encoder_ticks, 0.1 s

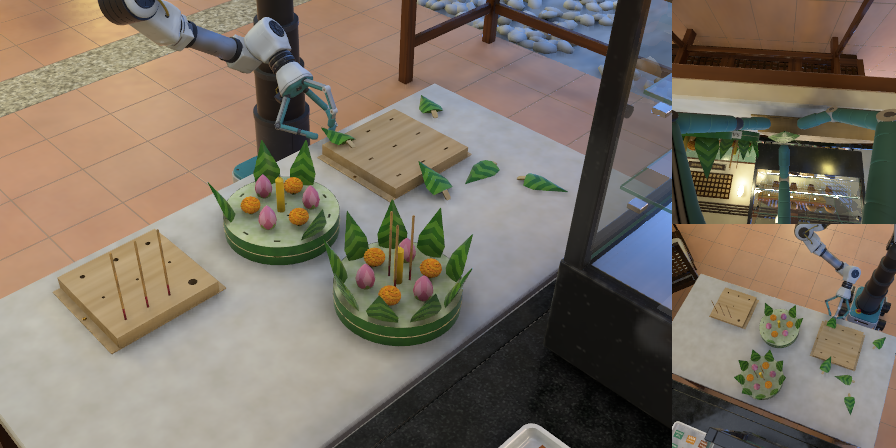R joints 48 57 -120 119 -33 -74 55, 467 -212 16, 83 -3 -56, 27 90 34, 40, tips 0 -26 168, 23 13 168, -23 13 168. Torso joints 458. Base. Camera 1703 -1269 1056, -59 51 -62, 66 75 -1
2597,2694,685,3406,1675,1205,2678,40,0,-26,168,23,13,168,-23,13,168,458,0,0,2048

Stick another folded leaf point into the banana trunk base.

2611,2678,701,3385,1710,1213,2656,40,0,-26,168,23,13,167,-23,14,167,458,0,0,2048
